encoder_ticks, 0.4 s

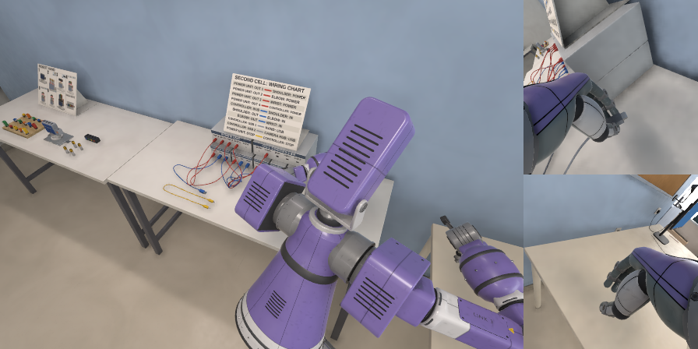R joints 82 71 -68 127 41 -88 94, 472 -304 190, 7 6 -100, 78 -62 2, 25, tips 15 27 124, 24 67 125, 7 66 125, -10 41 66. L joints 68 31 -45 75 13 -110 116, 566 340 79, 10 3 -99, 9 -100 -2, 12, tips 14 -34 124, 23 -61 125, 6 -60 125, -11 -43 56. Torso joints 469. Base. Camera -366 -232 1113, 48 54 -69, 72 -69 -3
2983,2858,1276,3488,2514,1051,3120,25,15,27,124,24,67,125,7,66,125,-10,41,66,2823,2405,1536,2904,2196,800,3363,12,14,-34,124,23,-61,125,6,-60,125,-11,-43,56,469,0,0,2048

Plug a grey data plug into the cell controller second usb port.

2984,2850,1275,3480,2513,1048,3117,26,15,26,124,24,66,125,7,66,125,-10,41,66,2827,2400,1535,2889,2196,809,3360,0,16,-54,116,22,-51,122,6,-52,121,-11,-43,55,469,-37,-16,2048
